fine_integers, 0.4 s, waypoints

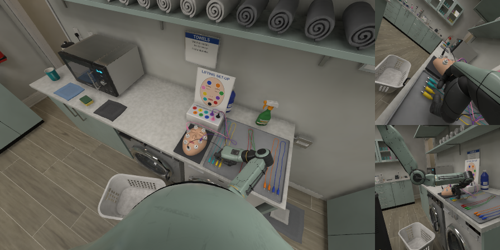R 516 -155 40, 11 19 -98, 38 90 22, 7, tips 22 38 129, 24 75 130, 8 52 89, -13 48 79. Base. Camera 105 8 911, 60 7 -80, 11 -99 0
51569,-15502,3958,6091,29912,3246,656,2233,3782,12860,2398,7477,13037,793,5219,8921,-1327,4844,7946,0,0,0

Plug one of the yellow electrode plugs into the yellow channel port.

50967,-15233,740,6243,29729,3608,749,2261,3716,12854,2394,7538,13037,791,5190,8915,-1330,4844,7957,3,0,0
